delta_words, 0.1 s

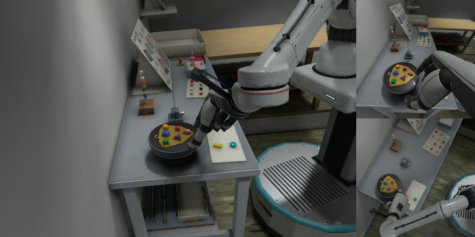R 19 419 576, -51 86 8, 21 3 98, 50, tips 21 19 176, 20 119 177, 9 62 106, -14 57 94, -30 55 85. Base. Camera 540, -4 54 84, 100 7 0

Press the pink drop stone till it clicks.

R right 17 up 3 near 26 tipaway 2 ccw 5 close 6t501503499i501493499m500500499r500500500l500500500 B500500500
